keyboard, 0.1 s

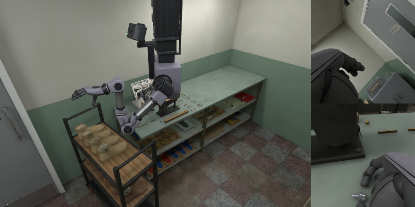R -67 1230 1812, 46 86 20, 7 19 -98, 15, tips 15 25 108, 23 67 110, 5 43 74, -11 40 66, -27 38 59. L -429 559 913, -61 75 -25, 76 64 7, 96, tips 15 12 123, 26 -105 124, 5 -106 125, -16 -106 122, -40 -102 103. Base. Camera 1232, -2 54 84, 100 3 0

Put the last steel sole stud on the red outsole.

R> f1
